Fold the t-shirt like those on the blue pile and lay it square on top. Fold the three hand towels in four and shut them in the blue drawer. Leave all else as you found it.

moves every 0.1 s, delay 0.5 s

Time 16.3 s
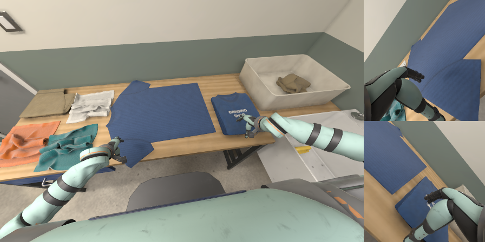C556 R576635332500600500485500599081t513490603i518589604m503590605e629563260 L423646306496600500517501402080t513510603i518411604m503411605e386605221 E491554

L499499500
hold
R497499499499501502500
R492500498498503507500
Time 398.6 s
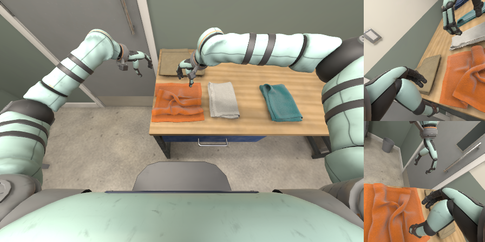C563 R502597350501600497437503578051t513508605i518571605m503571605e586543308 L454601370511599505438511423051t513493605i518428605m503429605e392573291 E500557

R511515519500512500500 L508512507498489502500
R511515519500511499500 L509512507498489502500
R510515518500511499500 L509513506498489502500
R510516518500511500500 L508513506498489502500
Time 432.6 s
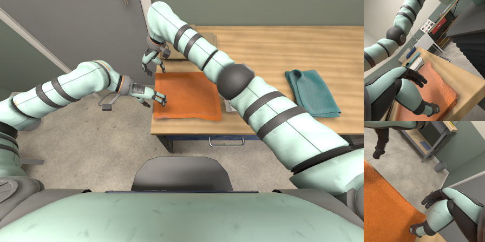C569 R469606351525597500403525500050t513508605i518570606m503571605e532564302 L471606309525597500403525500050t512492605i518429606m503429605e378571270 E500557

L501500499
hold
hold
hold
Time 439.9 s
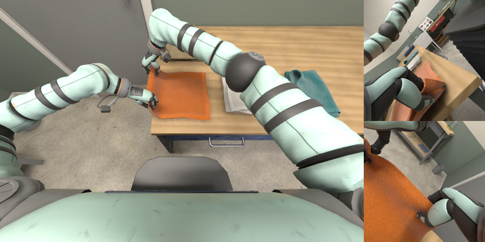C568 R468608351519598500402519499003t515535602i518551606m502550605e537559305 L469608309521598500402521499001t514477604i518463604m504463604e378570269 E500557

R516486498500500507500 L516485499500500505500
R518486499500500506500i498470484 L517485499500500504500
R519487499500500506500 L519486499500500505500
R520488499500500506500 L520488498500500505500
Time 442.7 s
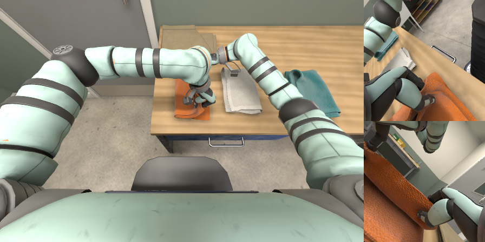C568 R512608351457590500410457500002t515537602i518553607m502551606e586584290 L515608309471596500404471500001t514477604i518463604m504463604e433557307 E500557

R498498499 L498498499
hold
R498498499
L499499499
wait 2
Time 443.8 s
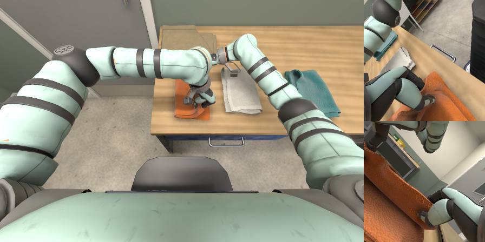C568 R512608351457590500410457500002t515537602i518553607m502551606e586584290 L515608309470595500405470500001t514477604i518463604m504463604e433557307 E500557

R503502499500500498500 L504502499500500498500
R502501499
L500499499
hold
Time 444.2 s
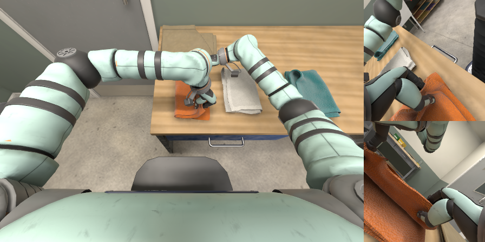C568 R513610351458591500409458500002t515537602i518553607m502551606e586584289 L517610309472596500404472499001t514477604i518463604m504463604e433559307 E500557

hold
hold
hold
Rt503530481
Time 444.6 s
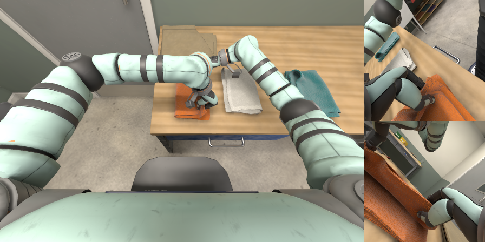C568 R515611351461592500408461500002t515537602i518553607m502551606e587584289 L518611309475597500403475499001t514477604i518463604m504463604e434561307 E500557

R499498499t502524487i498474488m502488494 Lt504464483i497519487m501509494
Rt501517492i499478491m502491495 Lt501476493i499506496m500500498
Rt500513495i499481493m502492496 Lt499489500i500493501m500491501
Rt500510497i500484494m502493497 Lt499493501i500490502m500490501
Rt501509497i502485495m501494497 Lt498494500i498491500m500492500
Rt499509497 Lt499494499
R499498499t498507497i499487495m500495497 Lt499500499i498492499m501492500
Rt498501500i500492497m500496498 Lt499499499i499496500m501496500
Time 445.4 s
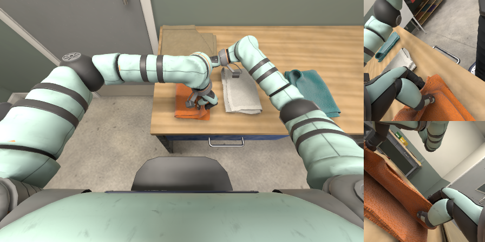C568 R515611351461592500408461500003t514536602i515553607m502551606e587584289 L518611309475597500403475499002t514475604i519460604m503460605e434561307 E500557

R499498499t498490501i501502498m500504499 L499498499t499507499i499492499m501491499
R499497499t498493501i500501499m500501499 Lt500504500i501500500m500499500
Rt498490501i500505500m501506500 Lt500509500i501496500m499496500
R498498499m500503500 L498498499t501505501i501499501m499500501
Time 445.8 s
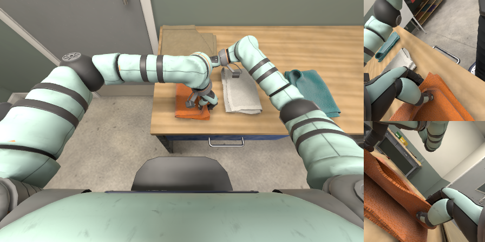C568 R515611351461592500408461500004t515535603i517552607m503551606e587584289 L518611309475597500403475499006t513469605i518450605m503450605e434561307 E500557

Rt499492500i500506500m500506500 Lt501510500i500493500m500494500
Rt500497500 Lt500503500i500497500m500497500
R499498498t500496500i500505500m500505500 Lt500506500i500495500m500494500
R499497498t501500500i500502500m500502500 Lt500501500i500498500m500498500
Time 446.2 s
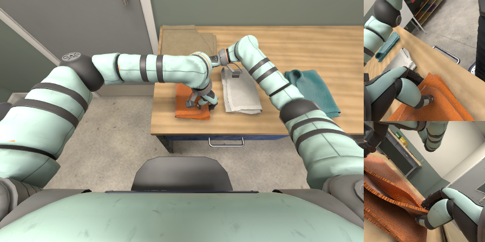C568 R515611351461592500408461500013t513527604i518553605m503553605e587584289 L518611309475597500403475499016t512473604i517444605m504444605e434561307 E500557

R499498499500500499500t500495500i500505500m500505500 L499498499t500507500i500494500m500494500
R499498499t500490500i500509500m500510500 Lt500511500i500490500m500491500
R499498499t500488500i500511500m500511500 L499498499t500510500m500491500
hold
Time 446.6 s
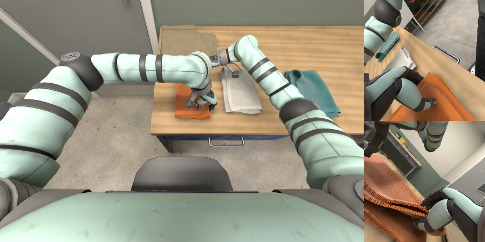C568 R514611351461592500408461500026t512520604i518558605m503558605e587584289 L518611309475597500403475499028t513481604i518440605m504440605e434561307 E500557

hold
hold
hold
hold
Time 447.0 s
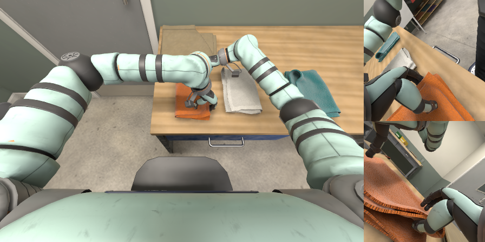C568 R514611351461592500408461500039t513514605i518565605m503566605e587584290 L518611309475597500403475499043t512488604i518432605m503432605e433561307 E500557

hold
R506499499500501500500 L506498498500499499500
R513499499500503499500 L513497498500497498500
R519497498500505498500 L518493499500495497500
R523495498500506498500 L520489499501493496500
R524491498499507498500e520492492 L516481499501492496500e510497501
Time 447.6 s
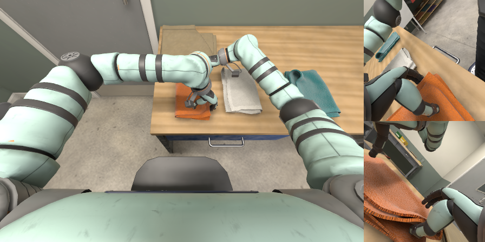C568 R514611351461592500408461500052t513507605i518571605m503571605e587584290 L518611309475597500403475499051t512493604i518428605m503429605e433561307 E500557

R522485497499508498500 L511474499501492496500
R520481496499508497500 L504471500501492495500
R519478495500508497500 L497470500501493495500
R518476494500508498500 L490472500501493496500
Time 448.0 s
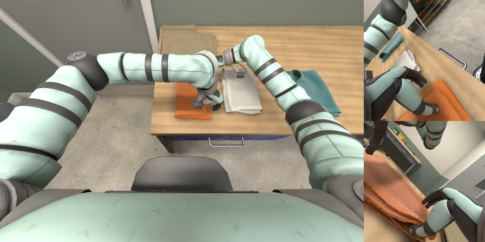C569 R521610351463593502407463505052t513507605i518571605m503571605e591584287 L524609309478598499403478494051t512493604i518428605m503429605e437560307 E500557

R517475493499507498500 L485475501501492496500
R517476492499507497500 L481478502501492496500
R517477492499508497500 L477480502501492496500
R518478491499508498500 L473482502501492496500
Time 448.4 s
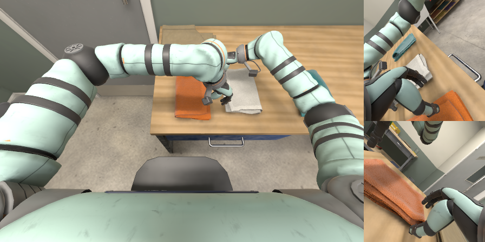C569 R531604350467594505407466517052t513507605i518571605m503571605e600579283 L528598309485599498403485481051t513493604i518428605m503429605e439556308 E500557

R518479491499507498500 L471484503501492496500
R517480491499507498500 L471486503501493497500
R515482492500507498500 L471487503500494497500
R512485493500505498500 L476490502500495497500
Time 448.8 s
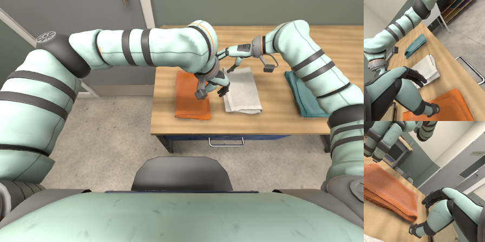C569 R539594348472595508409470528052t513507605i518571605m503571605e609573279 L522588310492600498405492470051t513493604i518428605m503429605e431550308 E500557

R509488495499503499500 L482493501500496498500
R504493497499502499500 L490496500
hold
hold
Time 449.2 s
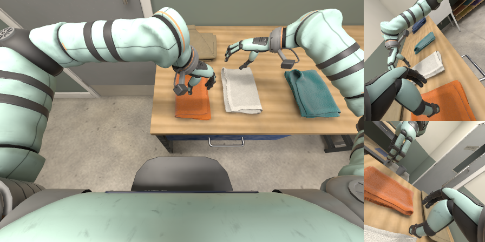C568 R548586344476596511412473539052t513507605i518571605m503571605e617565273 L510582312498600499409498459051t513493604i518428605m503428605e418547306 E500557

R500499499 E498500
E486499
L499498499 E462497
E432495
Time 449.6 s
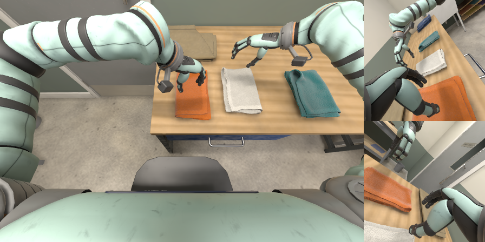C568 R551582343478597511413475543052t513507605i518571605m503571605e621560270 L504580313501600499411500455051t513493604i518428605m503428605e409546303 E500557

E402494
E376492
E357491
E345490
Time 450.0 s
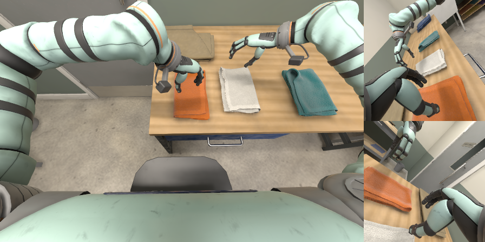C568 R548582344478597510412475541052t513507605i518571605m503571605e619560274 L501580313500600499412500452051t513493604i518428605m503428605e407545300 E498557

E344490
E351490
E367491
E390492
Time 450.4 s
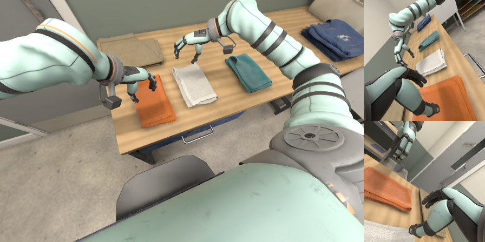C565 R497583355475597500403475500052t513507605i518571605m503571605e591561320 L468581307501600499440500420051t513493604i518428605m503428605e387546256 E473556

E420494
E453497
hold
hold
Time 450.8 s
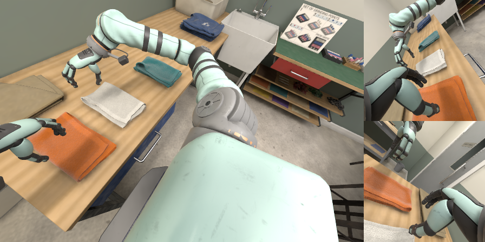C556 R421586327481597485424475440052t513507605i518571605m503571605e516564359 L428583271501600500504500400051t513493604i518428605m503428605e397549181 E434553

hold
hold
hold
hold
